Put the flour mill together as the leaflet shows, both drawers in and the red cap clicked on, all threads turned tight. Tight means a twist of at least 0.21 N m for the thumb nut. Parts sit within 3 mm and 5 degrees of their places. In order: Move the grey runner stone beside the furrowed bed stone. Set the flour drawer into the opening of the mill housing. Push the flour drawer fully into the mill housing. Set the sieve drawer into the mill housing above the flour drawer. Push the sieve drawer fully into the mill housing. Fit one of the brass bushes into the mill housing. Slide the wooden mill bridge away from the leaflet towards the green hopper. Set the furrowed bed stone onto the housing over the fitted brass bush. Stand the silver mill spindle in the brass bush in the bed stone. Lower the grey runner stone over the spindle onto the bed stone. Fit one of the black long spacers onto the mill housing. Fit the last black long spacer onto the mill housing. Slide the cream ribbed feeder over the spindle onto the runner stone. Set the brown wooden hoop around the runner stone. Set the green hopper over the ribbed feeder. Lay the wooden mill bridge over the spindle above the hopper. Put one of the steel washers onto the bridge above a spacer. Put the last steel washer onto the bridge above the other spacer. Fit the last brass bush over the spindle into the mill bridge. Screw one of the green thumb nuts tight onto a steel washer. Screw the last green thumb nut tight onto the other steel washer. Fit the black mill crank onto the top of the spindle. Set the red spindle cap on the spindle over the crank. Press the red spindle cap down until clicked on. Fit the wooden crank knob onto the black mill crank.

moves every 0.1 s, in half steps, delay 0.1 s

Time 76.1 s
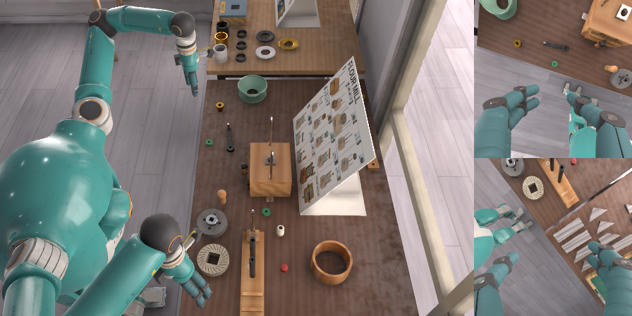C552 R459720336500600500582500442107t500437645i512562647m488562646e409674281 L452730510501600501517501401042t500530645i512471647m488471647e385689537

L472466532501574502500
L472466530500572500500
L473466531502572499500
L472466532503572501500
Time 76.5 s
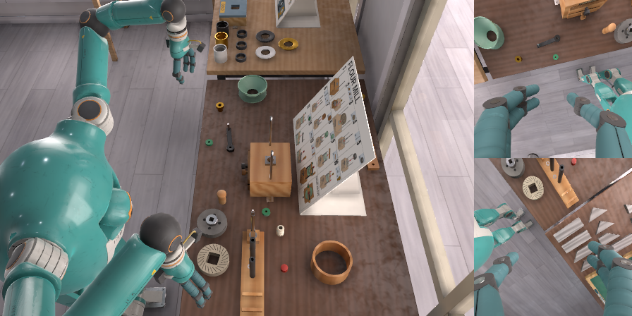C552 R459720336500600500582500442107t500437645i512562647m488562646e409674281 L446722517501600501463501407042t500530645i512471647m488471647e378688537

L472466532501572502500
L469464536500572500500e470490493
L464462540500572500500e461478486
L460460545503572501500e462480483
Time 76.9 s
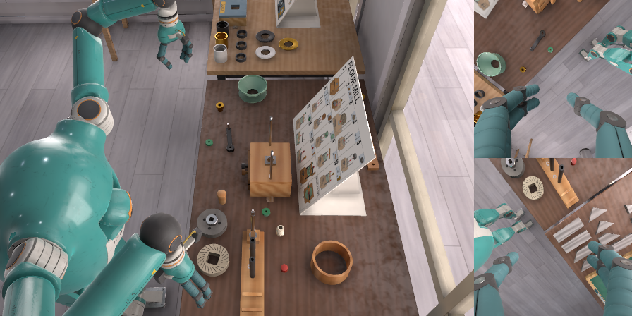C552 R459719336500600500582500442107t500437645i512562647m488562646e409674281 L439715525501600500420501440042t500530645i512471647m488471647e372687536

R500502500 L458462546503570501500e470492489
L458470546503558501500e470494489
L464480543500544500500e469488487
L476494528500526500500
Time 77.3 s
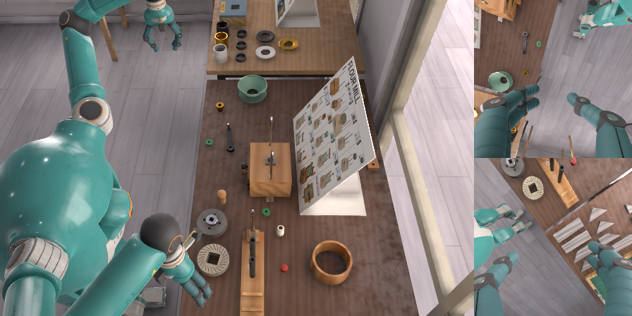C552 R459720336500600500582500442107t500437645i512562647m488562646e409674281 L431708534501600501402501478042t500530645i512471647m488471647e364684533

L489500510
hold
hold
hold
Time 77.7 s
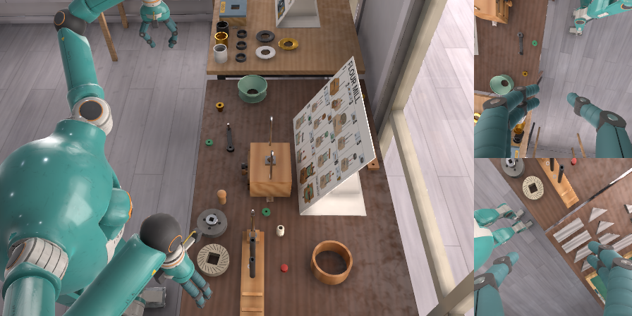C552 R459720336500600500582500442107t500437645i512562647m488562646e409674281 L428707537501600501401501490042t500530645i512471647m488471647e361684532

hold
B500501499
B500503497
B500506494
B500509491
B499511488
